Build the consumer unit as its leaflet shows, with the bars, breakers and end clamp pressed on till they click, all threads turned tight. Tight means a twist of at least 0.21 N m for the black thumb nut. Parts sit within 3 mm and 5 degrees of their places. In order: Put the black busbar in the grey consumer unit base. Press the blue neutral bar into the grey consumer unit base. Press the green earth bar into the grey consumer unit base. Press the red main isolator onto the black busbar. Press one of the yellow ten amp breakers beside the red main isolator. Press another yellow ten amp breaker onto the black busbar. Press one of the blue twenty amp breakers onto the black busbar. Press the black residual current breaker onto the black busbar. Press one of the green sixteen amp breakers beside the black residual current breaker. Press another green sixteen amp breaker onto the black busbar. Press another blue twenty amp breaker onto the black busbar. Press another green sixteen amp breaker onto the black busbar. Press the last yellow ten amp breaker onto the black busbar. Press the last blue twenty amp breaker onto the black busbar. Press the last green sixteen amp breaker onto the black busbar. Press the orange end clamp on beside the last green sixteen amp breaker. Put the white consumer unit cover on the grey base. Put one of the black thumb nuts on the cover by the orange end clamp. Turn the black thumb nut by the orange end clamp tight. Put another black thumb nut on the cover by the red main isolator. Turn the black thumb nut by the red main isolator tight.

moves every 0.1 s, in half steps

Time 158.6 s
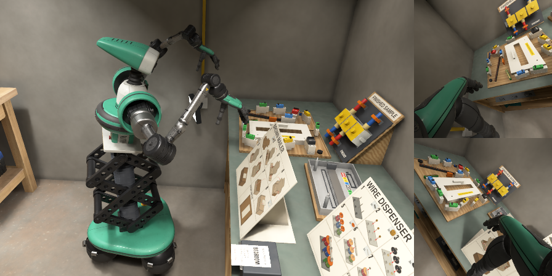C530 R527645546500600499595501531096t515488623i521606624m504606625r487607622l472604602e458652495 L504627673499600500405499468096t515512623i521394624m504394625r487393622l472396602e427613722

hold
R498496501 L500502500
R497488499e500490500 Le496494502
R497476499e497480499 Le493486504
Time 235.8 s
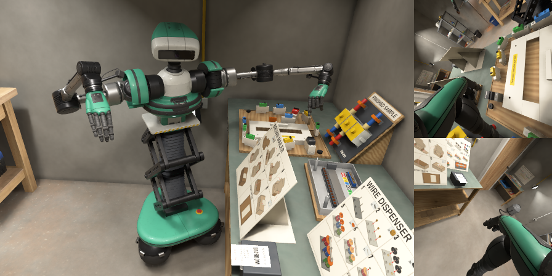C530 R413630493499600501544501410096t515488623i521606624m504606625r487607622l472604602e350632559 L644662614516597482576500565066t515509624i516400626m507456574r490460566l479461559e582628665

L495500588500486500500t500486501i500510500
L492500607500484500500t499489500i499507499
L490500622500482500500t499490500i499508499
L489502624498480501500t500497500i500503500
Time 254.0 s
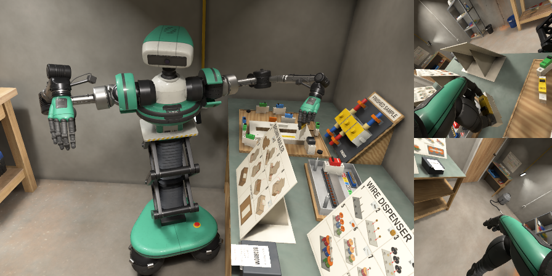C530 R388630480499600501529501404096t515488623i521606624m504606625r487607622l472604602e337632554 L617662572499600501555499584025t515481624i514426625m507455563r490457556l478458551e577631646

L537500432497416499500t501482496i503518496e498504505
L537502432498416501500t501483497i503516497e500504500
L537500432500416500500t501484497
L537502432499416498500
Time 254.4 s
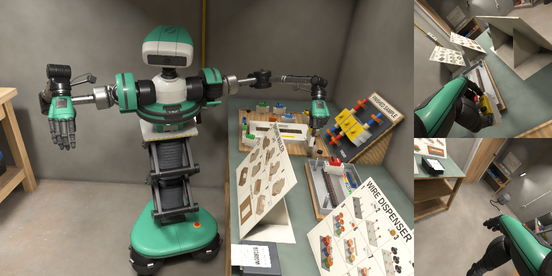C530 R388630480499600501529501404096t515488623i521606624m504606625r487607622l472604602e337632554 L625662558499600501499499600025t515481624i516426626m507455563r490457556l478458551e577631645

L537500432499416498500t501483496i501517496
L537500432499416498500t501482496
L537500432499416498500i501518496
L537502432501416497500t501481496
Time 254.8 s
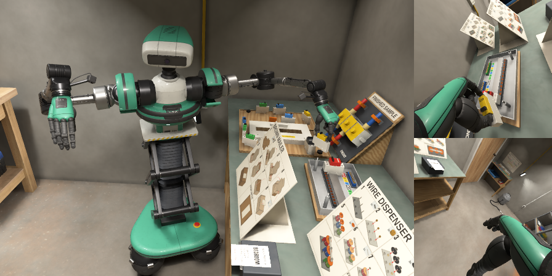C530 R388630480499600501529501404096t515488623i521606624m504606625r487607622l472604602e337632554 L631662546499600500450499587025t515481624i515426625m507455563r490457556l478458551e580630639

L537502432502416499500
L537500432502416499500t501482496i503518496
L537500432501418497500
L534500438501426497500
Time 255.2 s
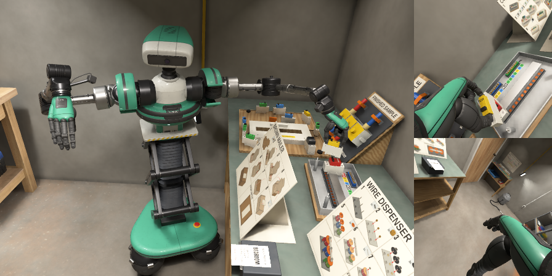C530 R388630479499600501529501404096t515488623i521606624m504606625r487607622l472604602e337632554 L640662531499600500408499539025t515481624i515426626m507455563r490457556l478458551e584632620

L525500452501442497500e500496408
L516500469502460499500e495496433
Lt501480496i502519495e497496468
L501500497502494499500
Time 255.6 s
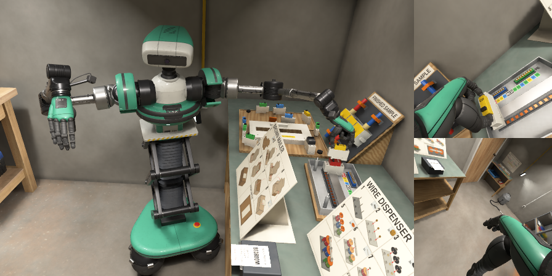C530 R388630479499600501529501404096t515488623i521606624m504606625r487607622l472604602e337633554 L642662525499600500401499516025t515481624i515426625m507455563r490457556l478458551e583632605

hold
L500500500i502520495
L503510501499500498500t502479495
L509532500501496497500
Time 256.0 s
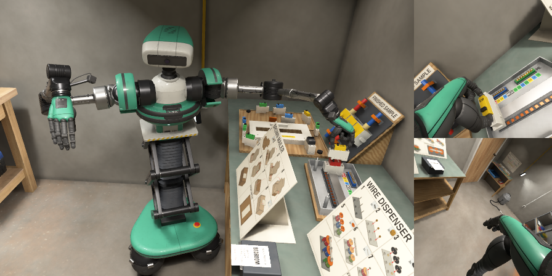C530 R388630479499600501529501404096t515488623i521606624m504606625r487607622l472604602e337632554 L643664525500600500401500516025t515481624i515427625m507455563r490457556l478458551e583632605

L511556499501494497500
L509576500
L504582503500498500500
L501570506
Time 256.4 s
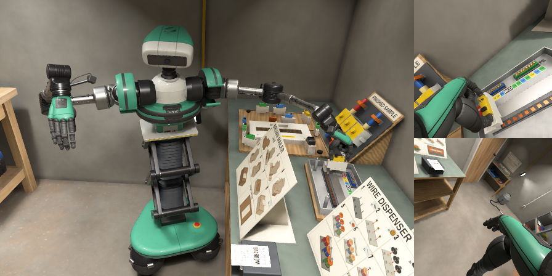C530 R388630479499600501529501404096t515488623i521606624m504606625r487607622l472604602e337633554 L644679525501600501401501513025t515481624i515427625m507455563r490457556l478458551e583635606

L500550504
L499532503
L498520501
L500508500
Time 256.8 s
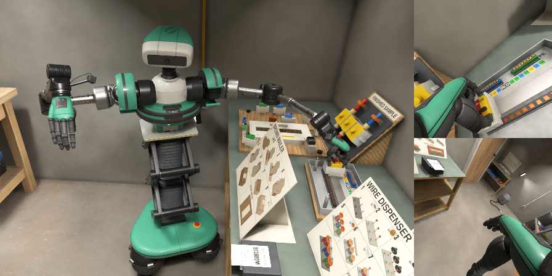C530 R388630479499600501529501404096t515488623i521606624m504606625r487607622l472604602e337633554 L644685526501600500401501513025t515481624i515427625m507455563r490457556l478458551e583637607

Lt501480496i502519496
hold
hold
L500514500t502481496i503518496
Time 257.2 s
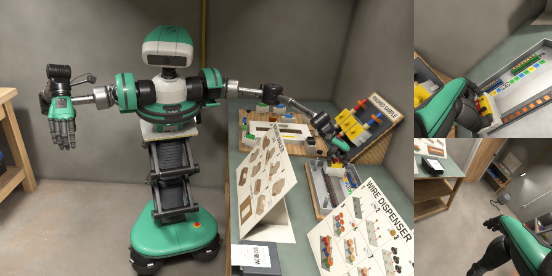C530 R388630479499600501529501404096t515488623i521606624m504606625r487607622l472604602e337633554 L644686526501600500401501513025t514481624i514426625m507455563r490457556l478458551e583637607

L500528500t502483496i503517496
L501536502t502484497i503515497
L501542502t502482496i502517496
L503544501t502475494i503525493
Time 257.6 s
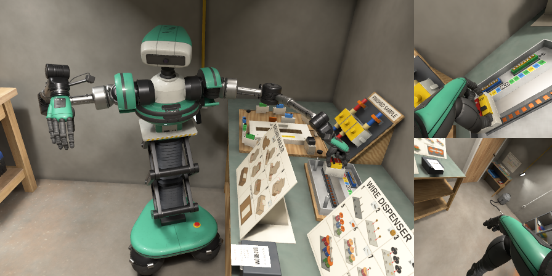C530 R387630480500600500529500404096t515488623i521606624m504606625r487607622l472604602e337633554 L644686526502600499401502513025t515480624i515425625m507455563r490457556l478458551e583638607

L503540501t503470491i504531490
L504518500t504466489i505535488
L503496501t504465488i505536487
L502490499t503464488
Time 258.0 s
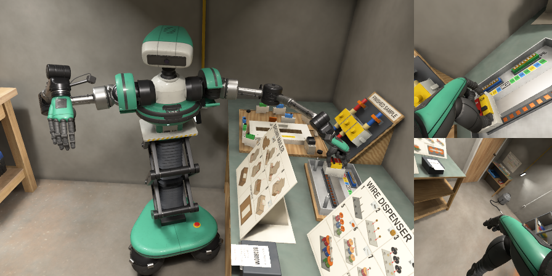C530 R388631479499600501529501404096t515488623i521606624m504606625r487607622l472604602e337633554 L644686526501600500401501512024t516480624i517427625m507455563r490457556l478458551e583638607

Lt502465489i502534488
Lt503468491i503528491
L500492500t502475494i502522494
Lt501484497i500515497
Lt500495499i500505499
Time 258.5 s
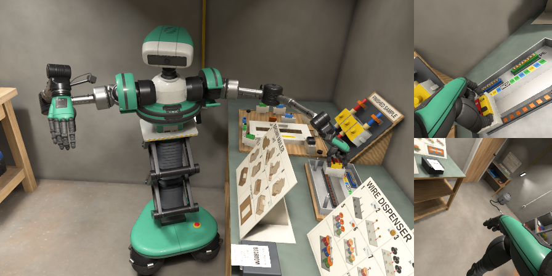C530 R388630480499600501529501404096t515488623i521606624m504606625r487607622l472604602e337632554 L644686526501600501401501513025t516481624i516427625m507455563r490457556l478458551e583638607

Lt500500499i501500500
Lt500501500i501499500
Li501498500
Lt500501500i500498500
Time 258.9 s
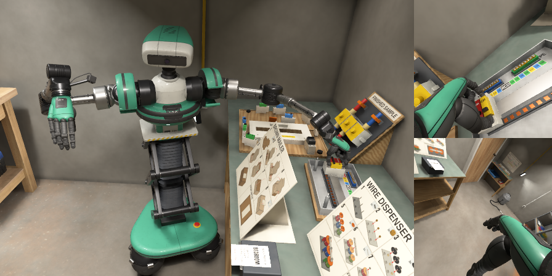C530 R388630480499600501529501404096t515488623i521606624m504606625r487607622l472604602e337632554 L645685526501600500401501513029t515484624i517424625m507455563r490457556l478458551e583637607

Lt500506500i500495500m500501502r500501501l500501501
Lt500508500i499492500m500501505r500500503
Lt500505500i499494500m500500506r500501504l501502505
Li499497500m500500506r500503504l501501504
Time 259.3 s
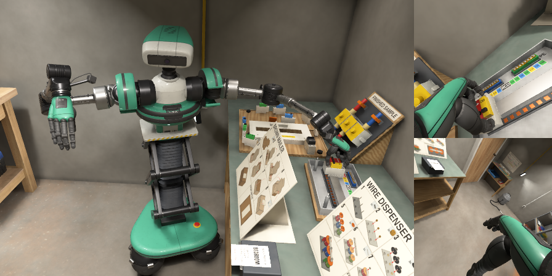C530 R388630479499600501529501404096t515488623i521606624m504606625r487607622l472604602e337633554 L645685526501600500401501513039t515490624i516417625m507455568r490458559l478460554e583638607

Li499500500m500500506r500502506
Li499500500m500501505l501501503
L500496500t500499500
L500478500r500500502l500501502
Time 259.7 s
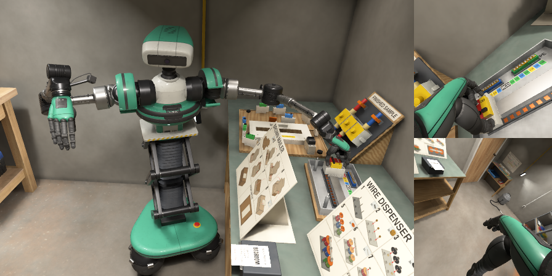C530 R388630479499600501529501404096t515488623i521606624m504606625r487607622l472604602e337633554 L645685526501600501401501513038t515490624i515417625m507456574r490460564l479461558e583638607

L499452503500502500500r500500502l500500502
L503420514502512499500
L506402530504524500500
L514412554506544499500
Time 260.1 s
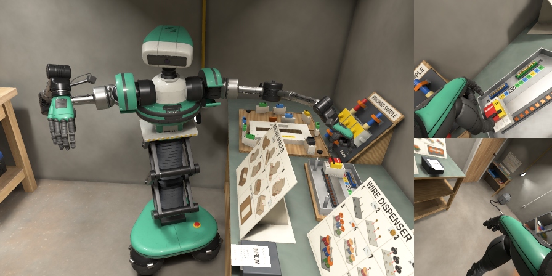C530 R388630479499600501529501404096t515488623i521606624m504606625r487607622l472604602e337632554 L645668530501600502403501524037t515489624i515417625m507456574r490460566l479461559e584635609

L516438571509562495500
L520468584510574493500
L522488587510578493500
L524500591510580493500
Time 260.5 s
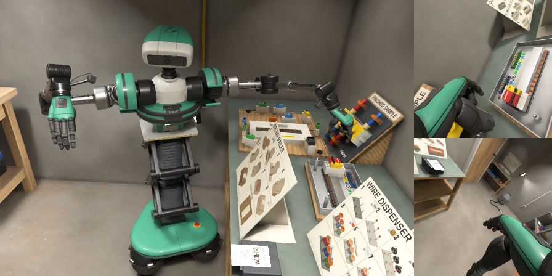C530 R388630480499600501529501404096t515488623i521606624m504606625r487607622l472604602e337633554 L650662547508599507427501569037t515489624i515417625m507456574r490460566l479461559e583631626

L521500590507580492500
L521500590506580490500e484496557
L522500592505580488500e489504539
L521502590503578487500
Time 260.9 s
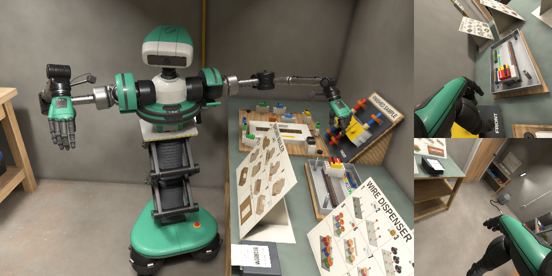C530 R388630480499600501529501404096t515488623i521606624m504606625r487607622l472604602e337632554 L654662565518598505475500597037t515489624i515417625m507456574r490460566l479461559e580630638

L519502587501574488500
L515502569502562490500
L510500546501544493500
L505500522501524497500
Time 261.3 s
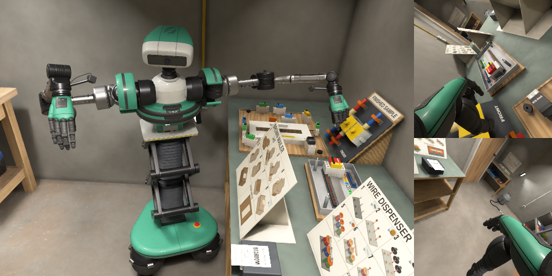C530 R388630480499600501529501404096t515488623i521606624m504606625r487607622l472604602e337633554 L658663577524597496513501599037t515489624i515417625m507456574r490460566l479461559e580631639

L503500510
hold
hold
B500500501
B496502509
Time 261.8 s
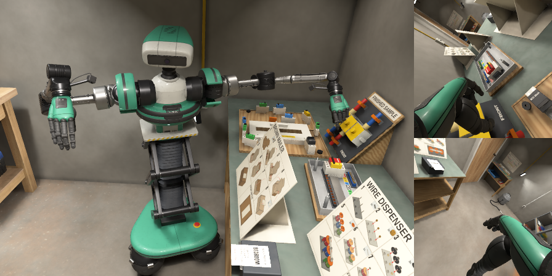C530 R388630479499600501529501404096t515488623i521606624m504606625r487607622l472604602e337633554 L658663578524597496514500599037t515489624i515417625m507456574r490460566l479461559e580631638

B490504525
B482507543
B476508558
B472510566
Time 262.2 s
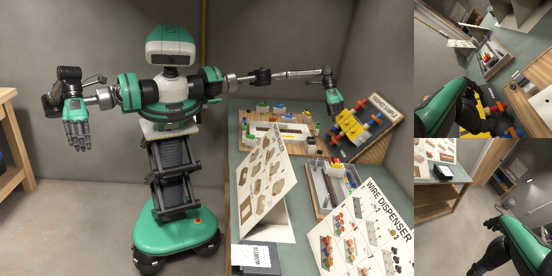C530 R403631479499600501539501408096t515488623i521606624m504606625r487607622l472604602e344633549 L660663606524597499504500600037t515489624i515417625m507456574r490460566l479461559e577631658

B470510570
B472510567
L498498496 B475508560
B481507547
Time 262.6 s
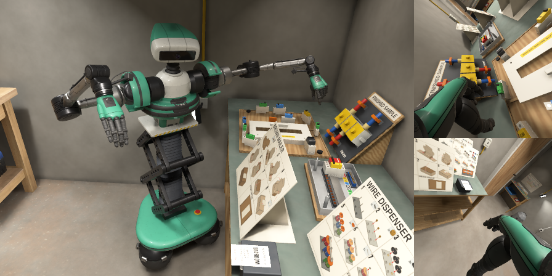C530 R428630485499600500555501417096t515488623i521606624m504606625r487607622l472604602e358632541 L658663658523597503485500599037t515489624i515417625m507456574r490460566l479461559e566631692

B488505530
hold
hold
hold
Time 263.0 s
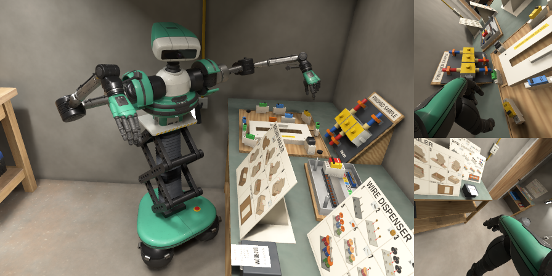C530 R435630487499600500560501420096t515488623i521606624m504606625r487607622l472604602e362632539 L655663671523597504480501598037t515489624i515417625m507456574r490460566l479461559e562631701

hold
hold
hold
hold
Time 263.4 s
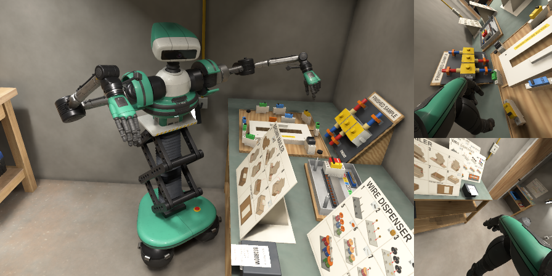C530 R435630487499600500560501420096t515488623i521606624m504606625r487607622l472604602e362633539 L655662671523597505480500598037t515489624i515417625m507456574r490460566l479461559e562631701

hold
L500520500
L501544502500498500500
L503572505
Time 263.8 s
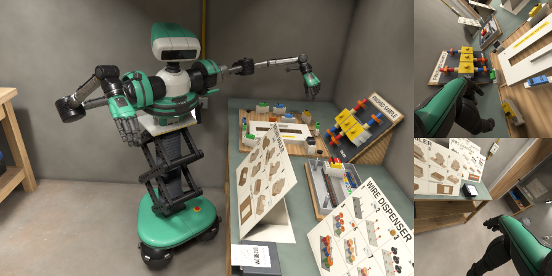C530 R435630486499600500560501420096t515488623i521606624m504606625r487607622l472604602e362633539 L655667671523597505480500598037t515489624i515417625m507456574r490460566l479461559e561631702

L503584505500496500500
L502574504
L501552502
L501526502
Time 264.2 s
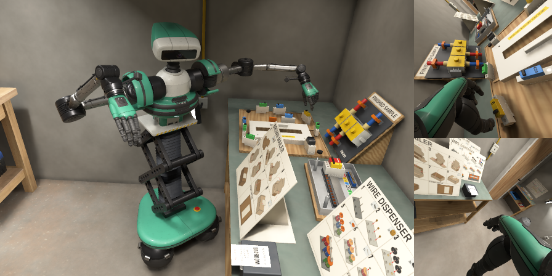C530 R435630487499600500559501420096t515488623i521606624m504606625r487607622l472604602e362633539 L656681672523597505478500598037t515489624i515417625m507456574r490460566l479461559e561632703

hold
hold
hold
hold
L499518498500498500500
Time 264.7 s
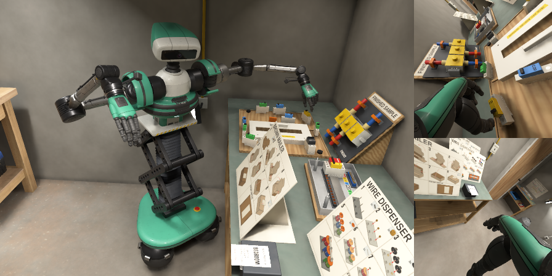C530 R435630487499600500559501420096t515488623i521606624m504606625r487607622l472604602e362633539 L656682672523597505478500598037t515489624i515417625m507456574r490460566l479461559e561632703

L499536498
L500544500
L501538502
L500524500
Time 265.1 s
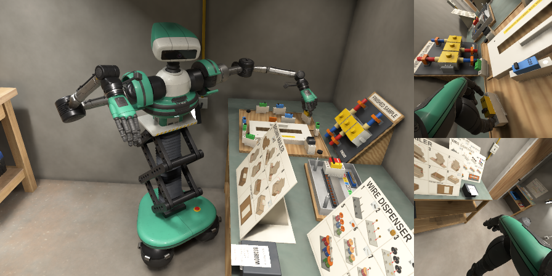C530 R435630487499600500559501420096t515488623i521606624m504606625r487607622l472604602e362633539 L656691672523597505477500597037t515489624i515417625m507456574r490460566l479461559e561632702

hold
hold
hold
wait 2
Lt500495500i500505500
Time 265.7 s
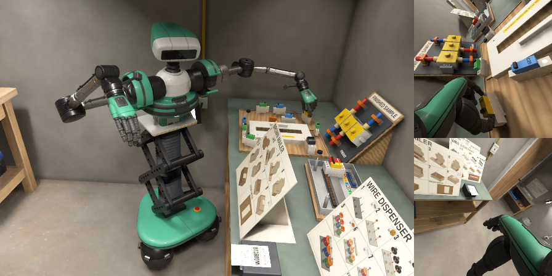C530 R435630487499600500559501420096t515488623i521606624m504606625r487607622l472604602e362633539 L656691672523597506477500597037t515489624i515417625m507456574r490460566l479461559e561633702

Lt500489500i500511500
Lt501487499i501512499m500500499r500500499l500500499
Lt503468492i504530492m500500497r500500497l500500498
Lt505453481i507544480l501500497
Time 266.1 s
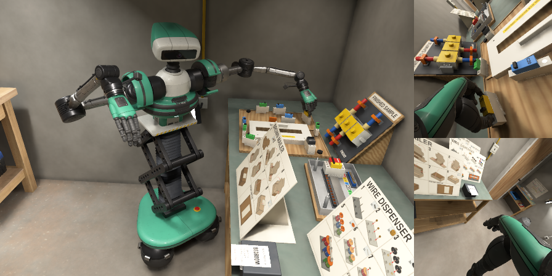C530 R435630487499600500559501420096t515488623i521606624m504606625r487607622l472604602e362633539 L656691672523597506477500597025t515481624i516426625m507456573r490460565l479461558e561633702

Lt506450477i507548476m500500497r500500497
Lt506452478m500500497r500500497l501499497
Lt505458483i506543481m500500497r500500497
Lt504467488i505539486m500500497r500500497l500500498
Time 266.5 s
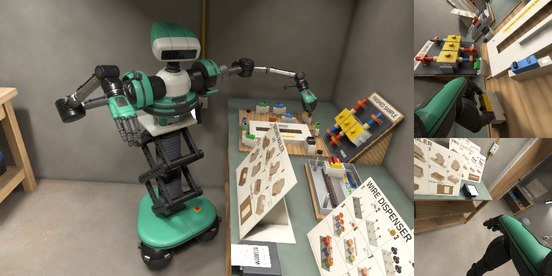C530 R435630487499600500560501420096t515488623i521606624m504606625r487607622l472604602e362633539 L656691672523597505477500597022t515477624i516424625m507456569r490460561l479460555e561633702

Lt503474492i504532490m500500497r500500497l500500498
L500488500t502481495i502525494m500500497l500500498
L498468501t501486497i501519496m500500497r500499497l500499498
L500436500t502489498i500515497m500500497
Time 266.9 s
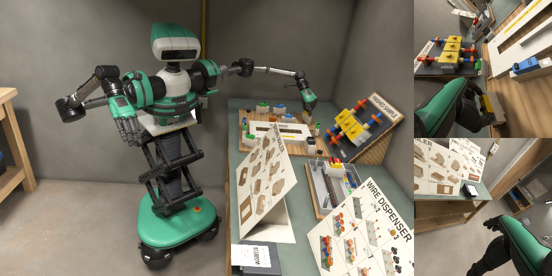C530 R435630487499600500559501420096t515488623i521606624m504606625r487607622l472604602e362633539 L656688672523597505477500597024t515479624i515425625m507456565r490460558l479460552e561632703

L498404501i501514498m500499498l500499499
L497390486500490500500t502485497i502517497r499499499l500499499
L493390459501476502500t501477494i503524494
L490416424501456502500t501474493i503526492r499498499
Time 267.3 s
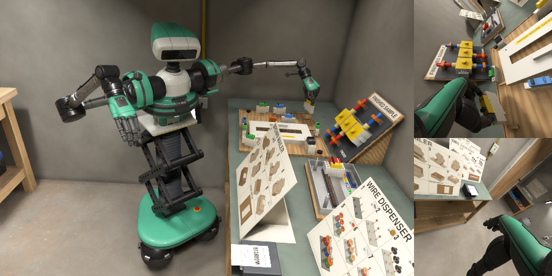C530 R435630487499600500559501420096t515488623i521606624m504606625r487607622l472604602e362633539 L655668668523597507470500595025t516481624i515426625m507455563r490459557l478459551e560630704

L488454394501438502500t501473493
L487486374500426500500t502474493i503525493
L486496368498422501500t502474494
L486498368498420501500t502476494i504523494
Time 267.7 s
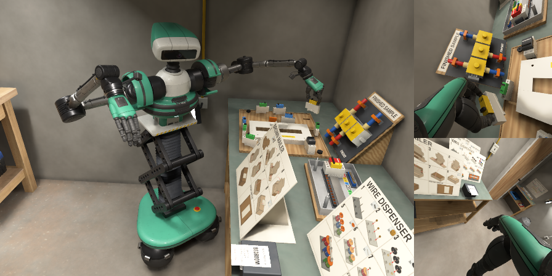C530 R435630487499600500559501420096t515488623i521606624m504606625r487607622l472604602e362633539 L653663645516597518430499571025t515481624i514427625m507455563r490457556l478459551e561629702

L487500370500420500500t501477495i503521495
L488500371500422500500t501479496i503519496
L490500375500422500500t501481496i503518496e561516368
L492498392500432500500t501482496i503517496
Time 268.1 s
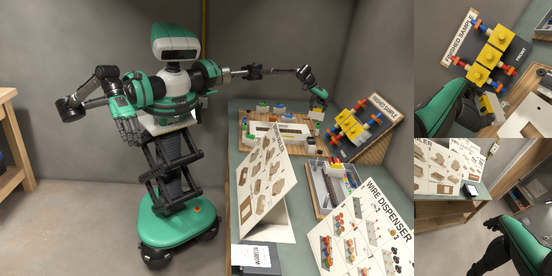C530 R435630487499600500559501420096t515488623i521606624m504606625r487607622l472604602e362633539 L650663619505597523403499524025t515480624i515426625m507455563r490457556l478459551e573634681

L493494416502448499500t501484497i502516497
L492500450503466501500
L496498479t501481496i502520496
hold
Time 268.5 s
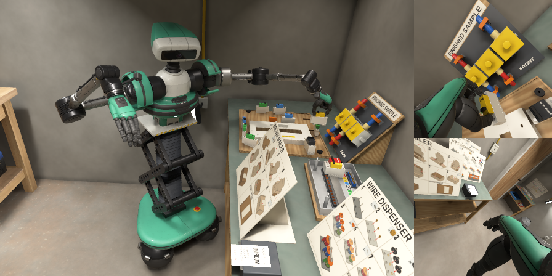C530 R435631486499600500559501420096t515488623i521606624m504606625r487607622l472604602e362633539 L648663607499597524400500498025t515480624i516426626m507455563r490457556l478459551e577634664

hold
Lt501483496i501517496
Lt501484497i501515497
Lt501486497i501513497
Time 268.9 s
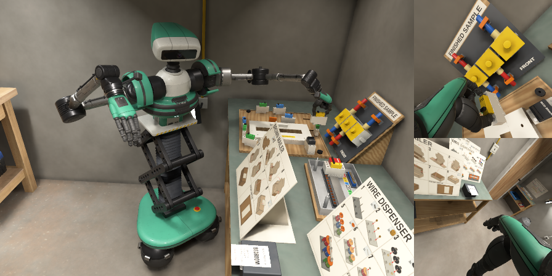C530 R435630487499600500559501420096t515488623i521606624m504606625r487607622l472604602e362633539 L648663607499597524400500498025t515481624i515426626m507455563r490457556l478459551e577634664

Lt501487497 B504497498
Lt501487498 B510492494
Lt501484497i501517496 B518486489
Lt502476494i503524493 B525481485
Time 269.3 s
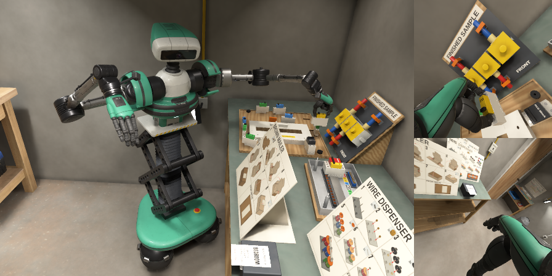C530 R433630484499600500558500419096t515488623i521606624m504606625r487607622l472604602e361633536 L648663601500597524400500500025t515481624i515426625m507455563r490457556l478459551e578634658

Lt502473493i503525493 B532476481
B536472478
B538470476
B539469476
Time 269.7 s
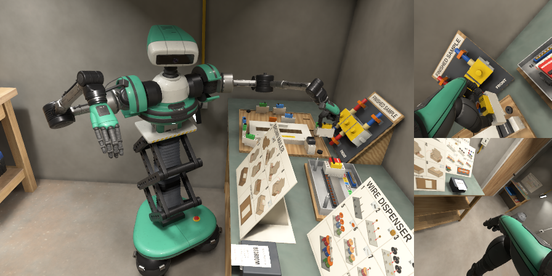C530 R424630466499600500553501415096t515488623i521606624m504606625r487607622l472604602e355633524 L645663571501597524400500506025t515481624i515427625m507455563r490457556l478459551e578634633

Lt502475494i503524494 B540469476
Lt502476494i503522494 B539470477
Lt502477495i502521495 B535473478
Lt501479495i501520495 B530476481
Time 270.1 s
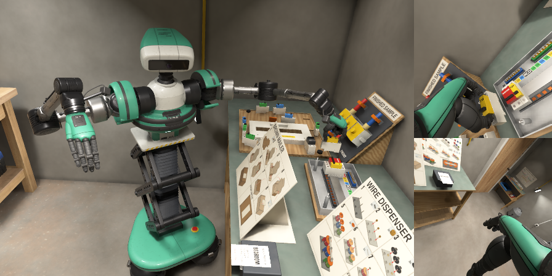C530 R412631448499600501548501412096t515488623i521606624m504606625r487607622l472604602e347633511 L640663538503597525401500513025t515481624i516427625m507455563r490457556l478459551e577634605

B525481485
Lt502481496i502519496 B518486490
Li502518496 B510492494
Lt501483497i502517497
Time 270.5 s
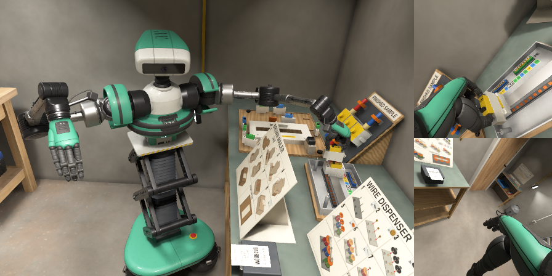C530 R405631439499600501545501411096t515488623i521606624m504606625r487607622l472604602e343633505 L636663521504597525401500516025t515481624i515426625m507455563r490457556l478459551e576634590

L501498506497500499500i502516497
Lt500484497i502515497
Lt500486497i502514497
Lt500487498i502513498
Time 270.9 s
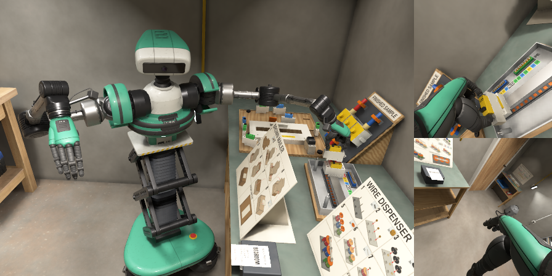C530 R405630441499600500545501411096t515488623i521606624m504606625r487607622l472604602e343633505 L636663523504597523401500516025t515481624i515426626m507455563r490457556l478459551e576634591

Lt501488498i502512498
Lt501486497i502514497
L499498503t501485497
Lt501484497i502516497
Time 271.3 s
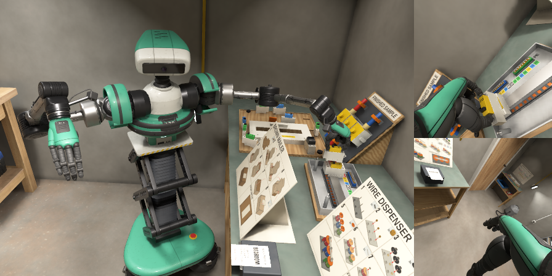C530 R405630440499600500545501411096t515488623i521606624m504606625r487607622l472604602e343633505 L636663522504597524401500516025t515481624i515426626m507455563r490457556l478459551e576634591

Lt501480496i502519496
L502500499t501478495i502521495
L521510494501498497500t502479495i502520495
L542526490t502480496i502519495
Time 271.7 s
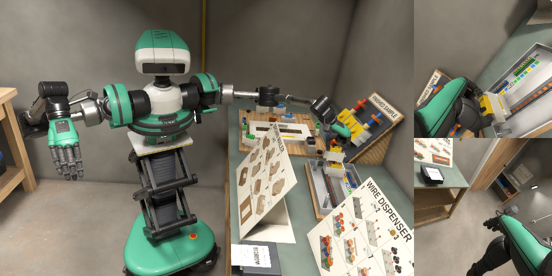C530 R405630440499600500545501411096t515488623i521606624m504606625r487607622l472604602e343633505 L638663522504597524401501515025t514481624i515426626m507455563r490457556l478459551e576634590

L540558491501498497500
L523584497499498498500t502482496i502518496
L510588502
L503570505
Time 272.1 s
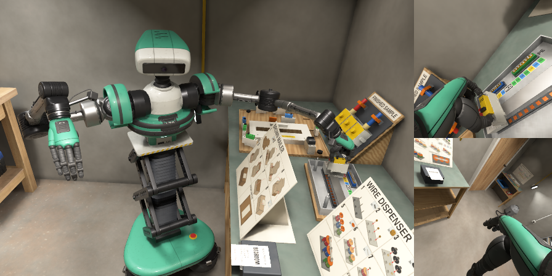C530 R405630440499600501545501411096t515488623i521606624m504606625r487607622l472604602e343633505 L644678521505597524401501514025t515481624i515427625m507455563r490457556l478459551e576638588

L500546504
L499530503
L500514500
L500506500
